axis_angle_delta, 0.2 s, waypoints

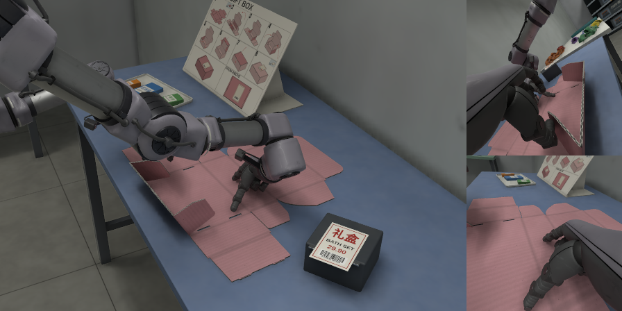R 527 -32 9, -40 28 -87, 62 79 -3, 73, tips 14 -14 121, 26 105 125, 5 44 75, -11 40 66, -27 38 59. L 393 72 85, 22 -45 -87, -38 78 -50, 34, tips 15 -13 112, 24 -80 114, 5 -44 74, -11 -40 66, -27 -38 60. Base. Camera -36 -938 802, 44 72 -54, 85 -52 0

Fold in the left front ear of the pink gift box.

right position: -0.4 0.0 -0.6; rotation: -0.83 0.56 0.04 1.3; gripper: 7.5; thumb: -0.2 -0.1 0.0; index: 0.0 0.2 -0.1; middle: 0.0 0.0 0.0; ring: 0.0 0.0 0.0; little: 0.0 0.0 0.1
left position: -1.5 -1.8 -0.8; rotation: 0.00 0.00 -1.00 3.0; gripper: 3.4; thumb: 0.0 -0.1 0.0; index: 0.0 0.0 0.0; middle: 0.0 0.0 0.0; ring: 0.0 0.0 0.0; little: 0.0 0.0 0.0
base: 0.0 0.0 0.0
